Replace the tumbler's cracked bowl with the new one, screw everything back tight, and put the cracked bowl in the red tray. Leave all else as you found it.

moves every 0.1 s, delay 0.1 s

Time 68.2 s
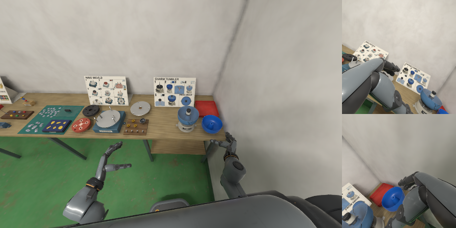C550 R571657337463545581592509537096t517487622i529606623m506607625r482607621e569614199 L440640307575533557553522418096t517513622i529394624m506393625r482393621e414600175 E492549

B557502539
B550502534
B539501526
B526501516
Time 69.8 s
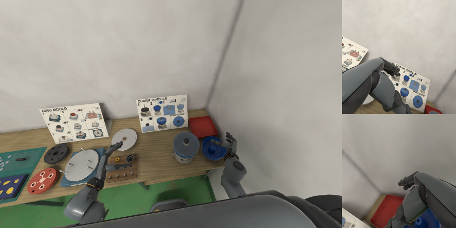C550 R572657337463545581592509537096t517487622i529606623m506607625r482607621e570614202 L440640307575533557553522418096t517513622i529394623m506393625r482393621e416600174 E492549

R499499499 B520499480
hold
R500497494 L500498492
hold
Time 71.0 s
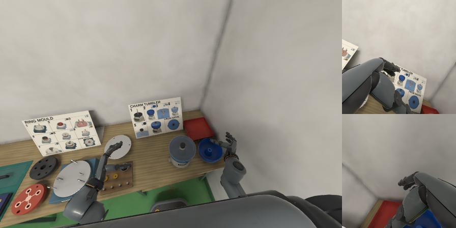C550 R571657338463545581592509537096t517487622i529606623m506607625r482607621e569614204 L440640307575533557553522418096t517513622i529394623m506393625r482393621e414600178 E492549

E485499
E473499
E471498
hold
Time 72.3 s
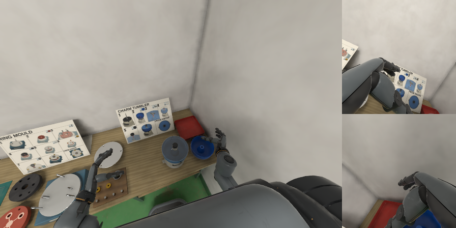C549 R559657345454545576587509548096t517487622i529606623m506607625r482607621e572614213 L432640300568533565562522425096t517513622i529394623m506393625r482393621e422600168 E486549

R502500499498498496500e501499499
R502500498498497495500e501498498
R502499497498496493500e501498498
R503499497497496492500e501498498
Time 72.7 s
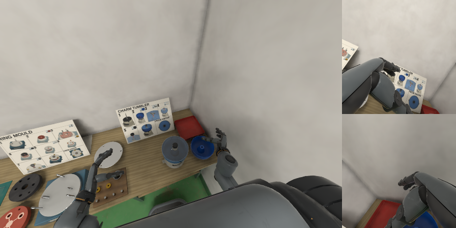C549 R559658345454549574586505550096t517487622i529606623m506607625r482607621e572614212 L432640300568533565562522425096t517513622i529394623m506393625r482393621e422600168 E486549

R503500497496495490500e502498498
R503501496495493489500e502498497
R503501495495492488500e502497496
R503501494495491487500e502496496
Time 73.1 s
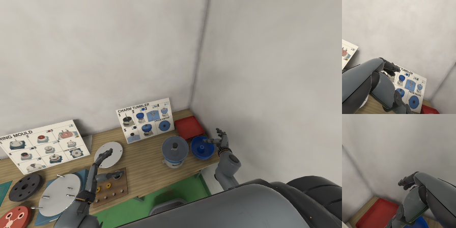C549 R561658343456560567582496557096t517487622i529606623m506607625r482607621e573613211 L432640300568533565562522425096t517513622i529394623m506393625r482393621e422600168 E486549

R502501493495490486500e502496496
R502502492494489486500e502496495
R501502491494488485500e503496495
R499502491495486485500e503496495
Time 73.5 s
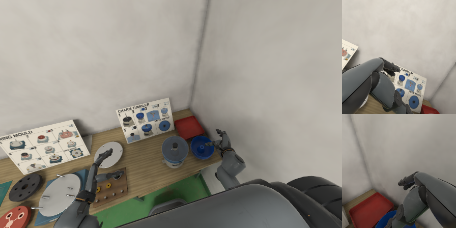C549 R562659340460573556571486569096t517487622i529606623m506607625r482607621e574611209 L432641300568533565562522425096t517513622i529394623m506393625r482393621e422600168 E486549

R498503490495484484500e503496495
R497502490495483484500e503495495
R496502489496483485500e503495496
R495501489497482485500e503495495
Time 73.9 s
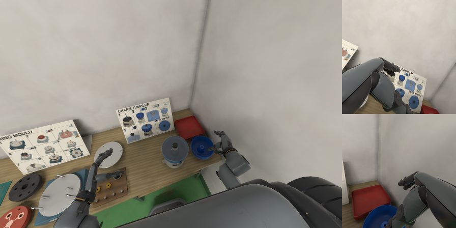C549 R561660335467585542549477584096t517487622i529606623m506607625r482607621e575609207 L432640300568533565562522425096t517513622i529394623m506393625r482393621e422600168 E486549

R494501489497481485500e503495495
R493500489498481486500e504495496
R492500489499481487500e504494496
R491499490501481487500e503495496
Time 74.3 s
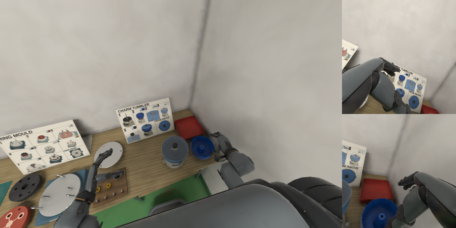C549 R559661330477592531520473594096t517487622i529606623m506607625r482607621e576607205 L432640300568533565562522425096t517513622i529394623m506393625r482393621e422600168 E486549

R490498491502481488500e503495497
R490498491502482489500e503496497
R491497492502483490500e503496497
R491497493503484491500e503496498
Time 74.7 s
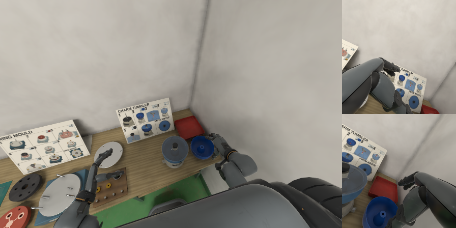C549 R555660326486595528488470595096t517487622i529606623m506607625r482607621e577605203 L432640300568533565562522425096t517513622i529394623m506393625r482393621e422600168 E486549

R491496494504485492500e503496498
R492496495504487493500e502497498
R493497496503489494500e502498499
R493497497503491496500e502498499
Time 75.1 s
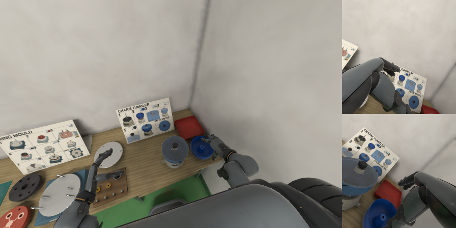C549 R552659324491595530467469589096t517487622i529606623m506607625r482607621e578603202 L432640300568533565562522425096t517513622i529394623m506393625r482393621e422600168 E486549

R494498497502492497500e502498499
R496498498502494498500e501498499
R498498499501497498500
hold
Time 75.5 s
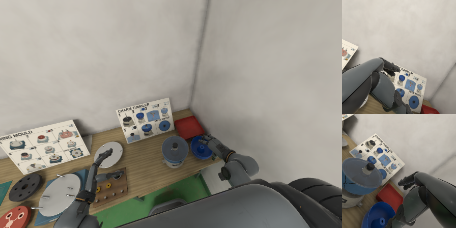C549 R550658322493594533452468582096t517487622i529606623m506607625r482607621e578603202 L432641300568533565562522425096t517513622i529394623m506393625r482393621e422600168 E486549

hold
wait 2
R500501500
R500505500e502504500 L500504500e500505500
R500511500e502511500 L500512500e500512500
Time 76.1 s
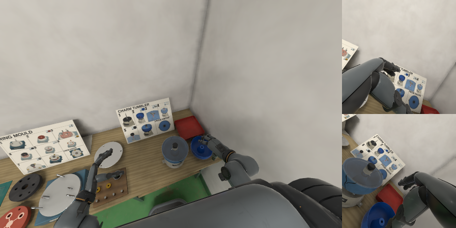C549 R549658322494594533452468582096t517487622i529606623m506607625r482607621e578603202 L432641300568533565562522425096t517513622i529394623m506393625r482393621e422600168 E486549

R500518500e501518500 L500519500e500519500
R500524500e501521500 L500524500e500522501
R500526500e500522501 L500526500e500523501
R500524500e500521500 L500524500e500522501
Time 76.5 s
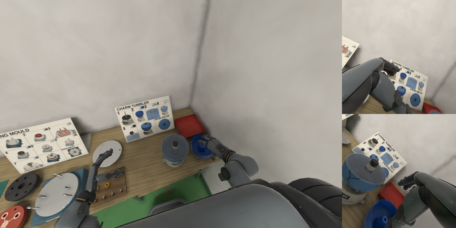C549 R549658322494594533452468582096t517487622i529606623m506607625r482607621e578603202 L432642300568533565562522425096t517513622i529394623m506393625r482393621e422600169 E486549

R500522500e500521500 L500521500e500521500
R500520500e500521500 L500519500e500521500
R500520500e500521500 L500520500e500521500
R500521500e500521500 L500521500e500521500
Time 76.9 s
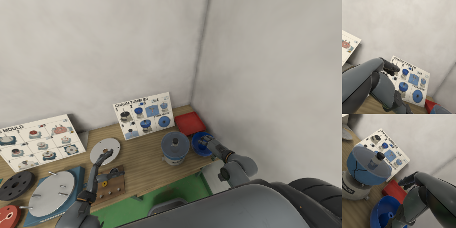C549 R549659322494594533452468581096t517487622i529606623m506607625r482607621e578603202 L432642300568533565562522425096t517513622i529394623m506393625r482393621e422600169 E486549

R500522500e500521500 L500522500e500521500
R500519500e500520499 L500519500e500520500
R500514500e500519499 L500514500e499518498
R501507500e500512499 L500507500e499512498
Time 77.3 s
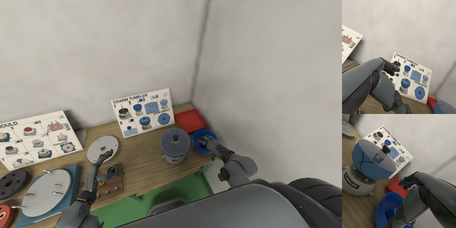C549 R549659322494594533452468581096t517487622i529606623m506607625r482607621e578603202 L432642300568533565562522425096t517513622i529394623m506393625r482393621e422600169 E486549

Re500504499
hold
hold
hold
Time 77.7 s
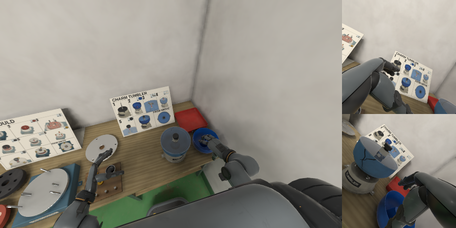C549 R550657322494594533452468582096t517487622i529606623m506607625r482607621e578603202 L432640300568533565562522425096t517513622i529394623m506393625r482393621e422600168 E486549

hold
hold
Rr501485501
Rr504457493
Rr505438466
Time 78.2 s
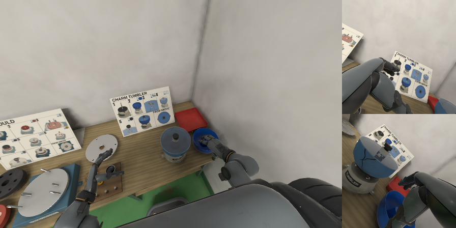C549 R549658322494594533452468582096t517487622i529606623m506607625r483597622e578603202 L432640300568533565562522425096t517513622i529394623m506393625r482393621e422600168 E486549

Rr503452449
Rr501478458
hold
Rr500500492
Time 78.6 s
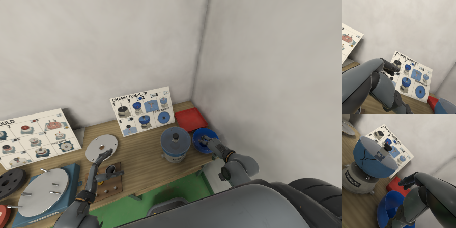C549 R549658322494594533452468582096t517487622i529606623m506607625r487539572e578603202 L432640300568533565562522425096t517513622i529394623m506393625r482393621e422600168 E486549

Rr500501496
L500501501
L502502505499500500500
L506503511498500500500
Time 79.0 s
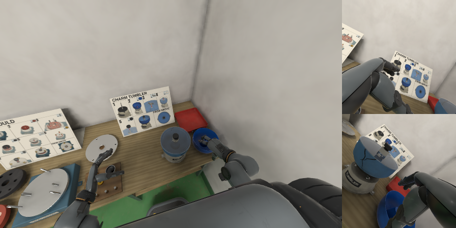C549 R549658322494594533452468582096t517487622i529606623m506607625r487540567e578603202 L432641300568533565562522425096t517513622i529394623m506393625r482393621e422600168 E486549

L510504518497501500500
L514505524496502500500
L518505529495502501500
L523505534494503501500
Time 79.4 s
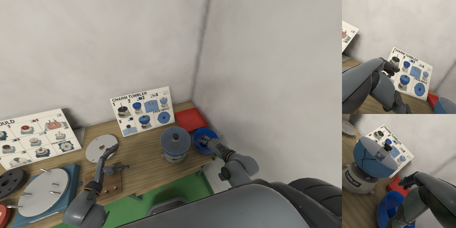C549 R549658322494594533452468582096t517487622i529606623m506607625r487540567e578603202 L437643308569536562561518422096t517513622i529394623m506393625r482393621e421605174 E486549

L529503537493505502500
L535501539492506503500e494524539
L540499539491507504500e496523543
L547496537491510506500e496521549
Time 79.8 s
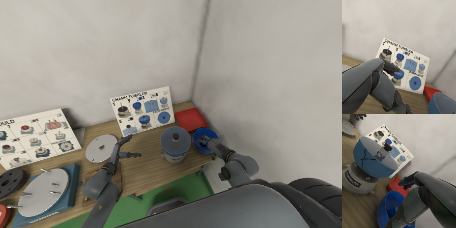C549 R549657322494594533452468582096t517487622i529606623m506607625r487540567e578603202 L451644324572545553554511417096t517513622i529394623m506393625r482393621e418615188 E486549

R500500500 L550493534491511509500
L553491530490512511500
L553489524490513513500
L552486518491515515500
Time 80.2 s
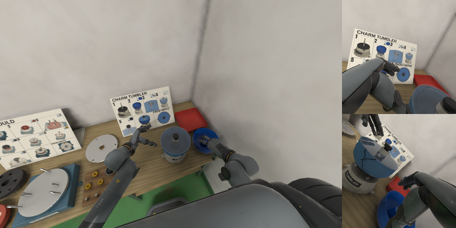C549 R549657322494594533452468582096t517487622i529606623m506607625r487540567e578603202 L473642337572560533539505408096t517513622i529394623m506393625r482393621e417623210 E486549

L549485512492515517500
L545485506493514519500
L539486501494513521500e503491558
L532486497495512523500e502486556
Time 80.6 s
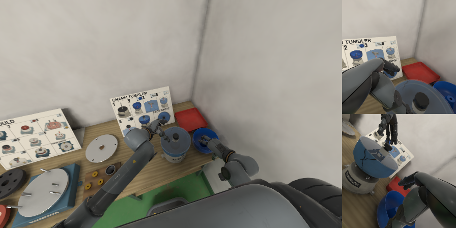C549 R549658322494594533452468582096t517487622i529606623m506607625r487540567e578603201 L493636340558580512518501402096t517513622i529394623m506393625r482393621e418623236 E486549

L524486495496511523500e504483551
L518486494497510522500e506482545
L513488493498508521500e506482540
L509488493500507520500e506483535
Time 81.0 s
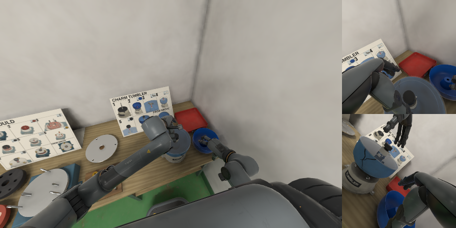C549 R549658322494594533452468582096t517487622i529606623m506607625r487540567e578603201 L502631338529596500502500400096t517513622i529394623m506393625r482393621e419617258 E486549

L505489495500505517500e506484528
L502491496500504514500e506485522
L501493496500503511500e505488517
L500495497500502508500e503492512
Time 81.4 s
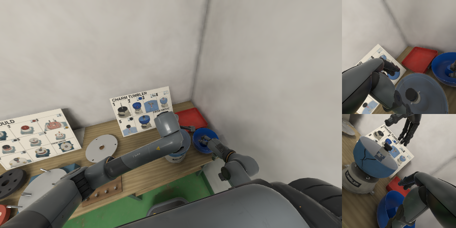C549 R549658322494594533452468582096t517487622i529606623m506607625r487540567e578603202 L503627335505600500496500400096t517513622i529394623m506393625r482393621e422610270 E486549

L500497499500501504500
hold
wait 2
Lr500504501
Lr502523500
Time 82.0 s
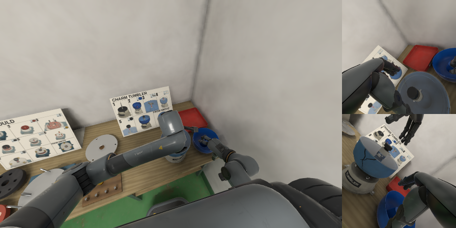C549 R549657322494594533452468582096t517487622i529606623m506607625r487540567e578603202 L503626335500600500494500400096t517513622i529394623m506393625r482393621e423608274 E486549

Lr505557482
Lr504559456
Lr502538451
hold
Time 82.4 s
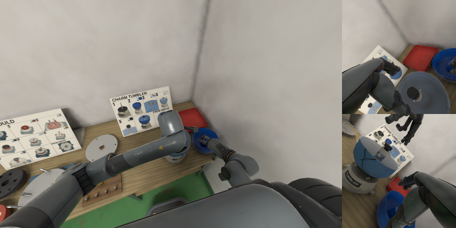C549 R549657322494594533452468582096t517487622i529606623m506607625r487540567e578603202 L503626335500600500494500400096t517513622i529394623m506393625r487456591e423608274 E486549

hold
Lr500500494
L500503500t500496501i500503501m500504500
L502513499t500491502i499509501m500509500
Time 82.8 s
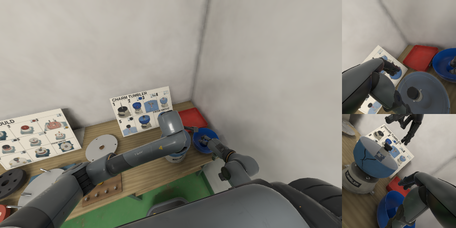C549 R549657322494594533452468582096t517487622i529606623m506607625r487540567e578603202 L503626335500600500494500400096t517513622i529394624m506393625r487460569e423608274 E486549

L504522498t500490501i499511501m500512500
L505525498t500488501i499512500m500512500
L504524498t500488500i499511500m500512500
L502520499t500489500i499511500m500512500
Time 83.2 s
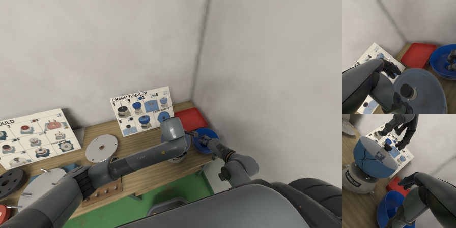C549 R549657322494594533452468582096t517487622i529606623m506607625r487540567e578603202 L504634334500600500494500400079t517501624i528406625m506405625r487460567e423610271 E486549

L500516500t500488500i499512500m500512500
L499509500500502500500t500488500i499511500m500512500
L500503500500511500500t500497500i500501500m500501500r500500499e489494502
L500500500500530500500t500502500i500501500m500501500
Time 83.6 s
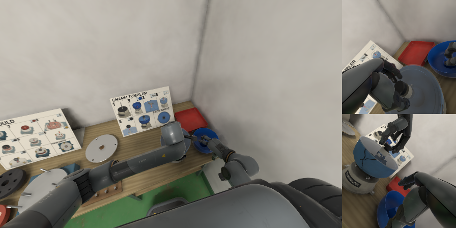C549 R549657322494594533452468582096t517487622i529606623m506607625r487540567e578603202 L505641334500600500491500400047t517485624i526422625m506422625r487460567e423611269 E486549

L498499500500547500500t500499500i500503500m500503500
L497499500500554499500t500496500
L498498501500555498500t500495500
L499498502499555498500t500494499i500504499m500503499
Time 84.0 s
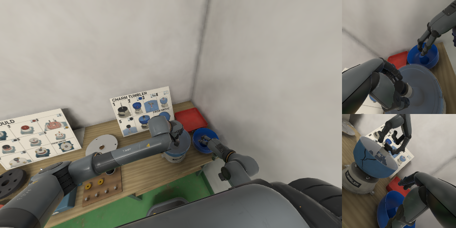C549 R549657322494594533452468582096t517487622i529606623m506607625r487540567e579603202 L504641334499600500431499428043t517484624i526425625m506425625r487460566e410602273 E486549

L499498502499553499500t500498500i500500499m500501500
L500498502500551499500i500499500m500499500
L500498501499551498500
L501497501499553498500m500499500
